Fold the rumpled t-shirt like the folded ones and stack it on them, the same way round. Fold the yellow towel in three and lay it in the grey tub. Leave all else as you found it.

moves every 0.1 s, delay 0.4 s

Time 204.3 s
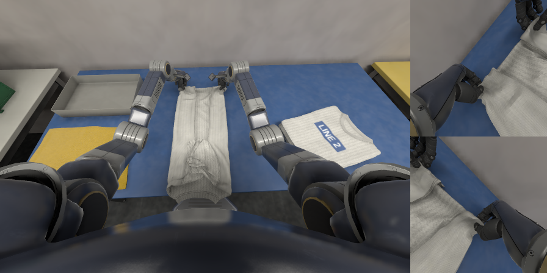C562 R523639398499600505476495597000t518547620i519563626m504560626r487555622l473555609e553605298 L468639399502600505469505405000t520451620i520439626m504445625r488448622l472447610e439603298 E500562

R500480486505500501500 L500481486505500498500m501508496
R500480485506500502500 L500480485505500498500
R500480486506499502500 L499480486505500498500
R500480486505499501500 L500480486505500498500m501505498l501501500
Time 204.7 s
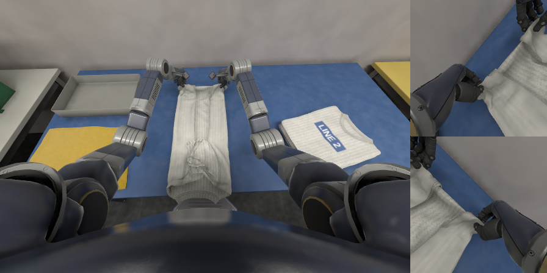C562 R523631394498599511476489597000t519547620i521564627m503560626r487554622l473555609e554608294 L468631395503599511469511406000t521451620i522439627m504450622r488450622l472448610e437606295 E500562

R500480486505499501500 L500480486505500498500
R500481486505500501500 L500480486505500499500t501470480i497531486
R500481485505500501500 L500481485505500499500
R500482483505499502500 L500482483505500498500m501505497
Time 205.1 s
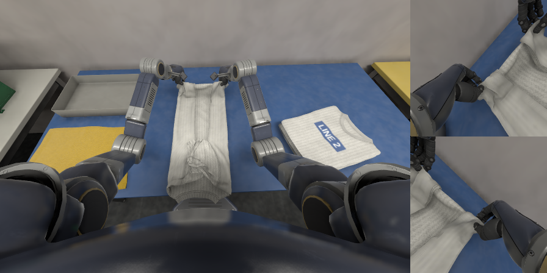C562 R523624390496598518476481595000t519547620i521564627m503560626r487554622l473555609e556613290 L468624390506598518469519407000t521450620i522439627m504452622r488451622l472448610e435611290 E500562

R500483482505499502500 L500483482505500498500r500501500
R500483482505499501500 L500483482505500498500
R500483482505500501500 L500483482505499498500t500469480
R500483482505500501500 L500483482505499498500
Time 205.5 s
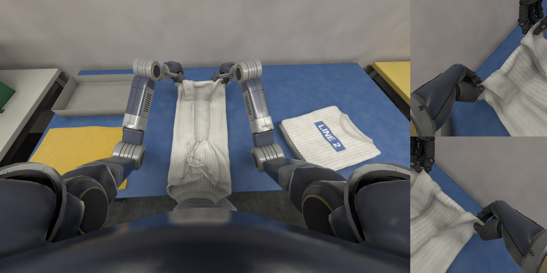C562 R523614382493596527476472593000t519548620i521564627m503560626r487554622l473555609e556616285 L468614383509596527470528409000t521450620i522439627m505453622r488451622l473449610e435614285 E500562

R500483482506499502500 L500484482505500499500
R500483482506499502500 L500483482505500499500
R501487486504500501500 L500487486504500499500t500470479
R501494493 L500494493502500499500
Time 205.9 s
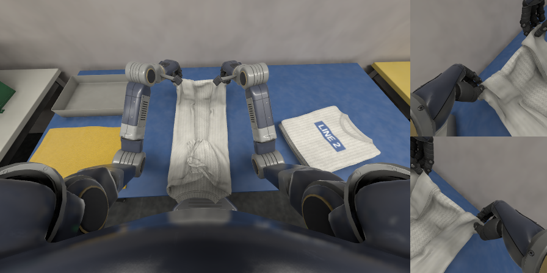C562 R523607375491593535476464590000t519548620i521564627m503560626r487554622l473555609e557619280 L468607376511593535472537411000t521450621i522439627m505453622r488451622l473449610e435618280 E500562

hold
hold
hold
hold
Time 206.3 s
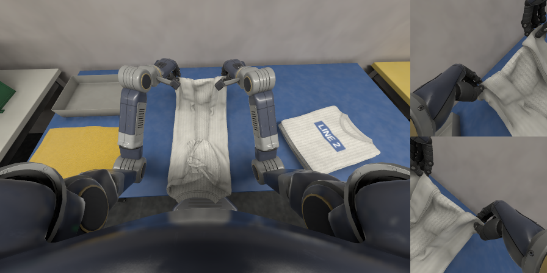C562 R523602371489591540476459588000t519548620i521564627m503560626r487554622l473555609e557621277 L468602372512591539473541413000t521450621i522438627m505453622r488451622l473449610e435620276 E500562

hold
hold
hold
hold
hold
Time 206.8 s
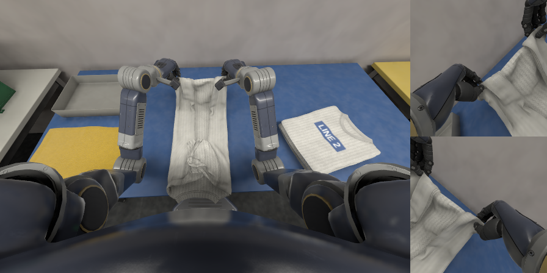C562 R523603371489591539476459588000t519548620i521564627m503560626r487554622l473555609e557621277 L468603372512591539473541413000t521450621i522438627m505453622r488451622l473449610e435620276 E500562

B496500500
B486500500
B474500500
B462500501
B453501501
B445501501
B440501500
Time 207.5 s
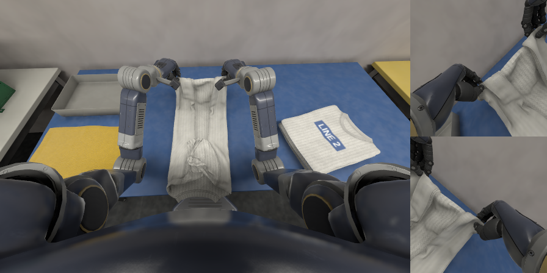C562 R523603370489592539476460588000t519548620i521564627m503560626r487554622l473555609e557621273 L468603371512591539473541413000t521450621i522438627m505453622r488451622l473449610e435620272 E500562

B438500500
B438500501
B440501501
B445501501
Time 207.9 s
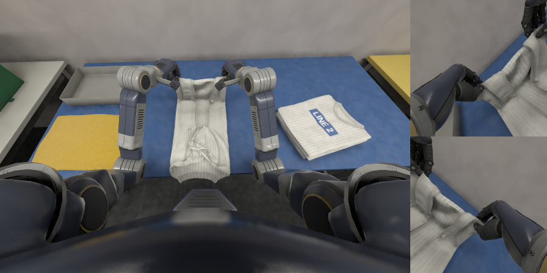C562 R523602370489591539476459588000t519548620i521564627m503560626r487554622l473555609e557621273 L468603371512591539473541413000t521450621i522438627m505453622r488451622l473449610e435620272 E500562

R499500500 B453500501
B462500500
B472501500
B484500500
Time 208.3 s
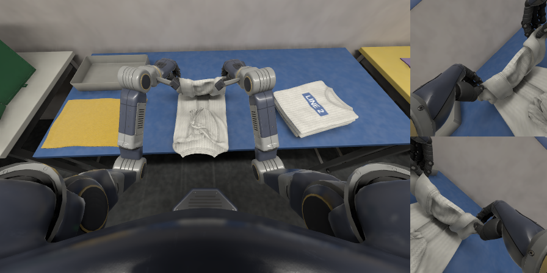C562 R523602371489591540476459588000t519548620i521564627m503560626r487554622l473555609e557621275 L468602372512591539473541413000t521450621i522438627m505453622r488451622l473449610e435620274 E500562

hold
hold
B500500500
hold
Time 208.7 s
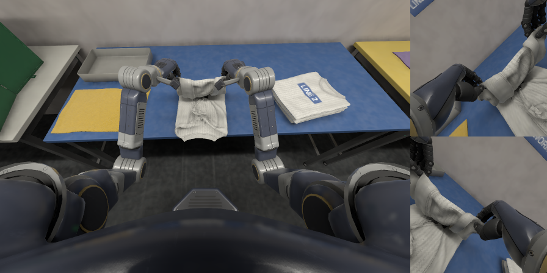C562 R523602372489591540476459588000t519548620i521564627m503560626r487554622l473555609e557621278 L468602373512591539473541413000t521450621i522438627m505453622r488451622l473449610e435620277 E500562

hold
hold
hold
hold
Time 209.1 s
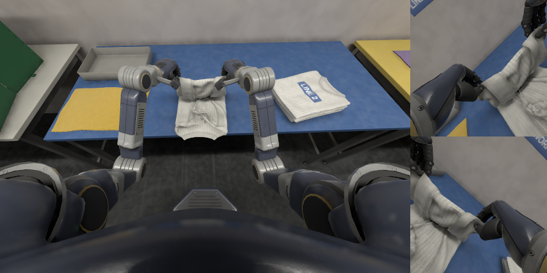C562 R523603371489591539476460588000t519548620i521564627m503560626r487554622l473555609e557621276 L468603372512591539473541413000t521450621i522438627m505453622r488451622l473449610e435620275 E500562

hold
hold
R500500497 L500500497
R500505492503500501500 L500505492503500499500
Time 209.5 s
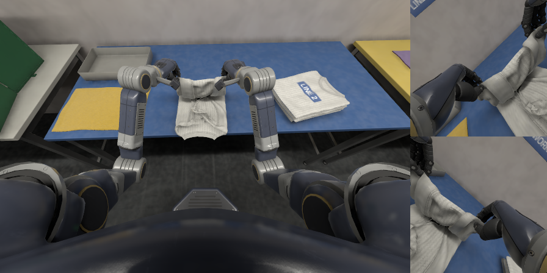C562 R523603371489591539476459588000t519548620i521564627m503560626r487554622l473555609e557621277 L468603372512591539473541413000t521450621i522438627m505453622r488451622l473449610e435620276 E500562

R500510487505500501500 L499510487505500498500
R500512485506499502500 L499512484506500498500
R500512485506499502500 L499512484506500499500
R500513485506500501500 L499513484505500499500
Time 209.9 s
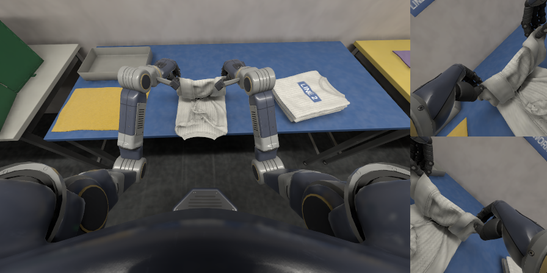C562 R523604370489591541476458587000t519548620i521564627m503560626r487554622l473555609e557622274 L468604371513590541473543414000t521450621i522438627m505453622r488451622l473449610e436621273 E500562

R499514485506500502500 L499513485505500498500
R499513485506499502500 L499513485506500498500
R500513485506499501500 L499513484506501498500
R500514486505500502500 L499514485505501498500
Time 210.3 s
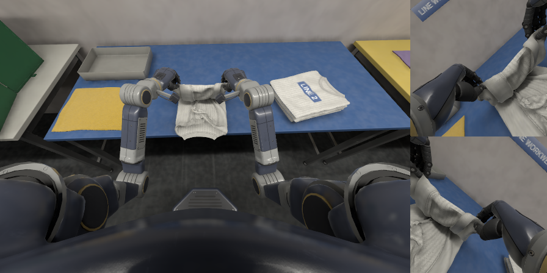C562 R522609365487587548476450584000t519548620i521564627m503560626r487554622l473555609e557627261 L468609365515587548474550417000t521450621i522438627m505453622r488451622l473449610e439627260 E500562

R500515487504500502500 L499515487504500498500
R500516488504499501500 L500515488504500499500
R500515488505499501500 L500516488505500499500
R500515487505500501500i499469486 L500516488505500498500
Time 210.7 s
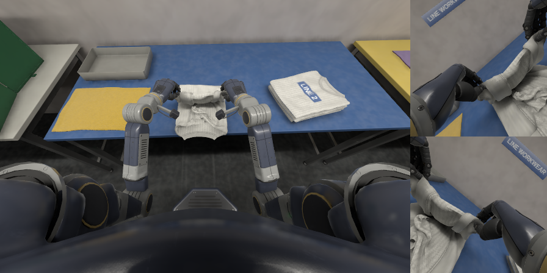C562 R522615358484581556477442578000t519548620i521564627m503560626r487554622l473555609e556630246 L468615358518581555475558423000t521450621i522438627m505453622r488451622l473449610e445630245 E500562

R499516487504500501500m501485493 L500515487504500498500
R499516488504499502500 L499515487504500499500
R499515488504499502500 L499516488504500499500
R499515489504500501500 L500515490504500499500
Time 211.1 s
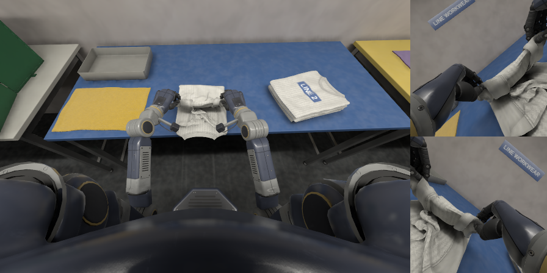C562 R522621354482578561478437574000t519548620i521564627m503560626r487554622l473555609e554629233 L468622354519577560476563426000t521450620i522438627m505453622r488451622l473449610e451629233 E500562

R500514491504500501500 L500514491503500499500
R500514492503500501500 L500514492503500499500
R500513493503500501500 L500513493503500499500
R500507496 L500508495
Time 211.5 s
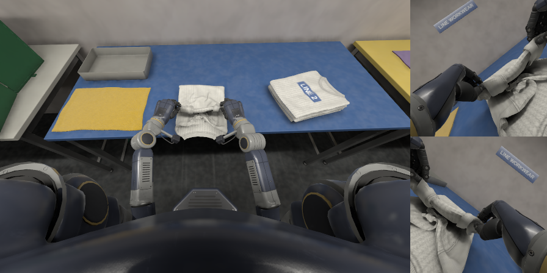C562 R521628349480573565479432570000t518548620i520564627m503560626r487554622l473555609e554627223 L467628349521573565478568430000t521450620i522438627m505453621r488451622l473449610e456627224 E500562

R500502498
hold
hold
hold
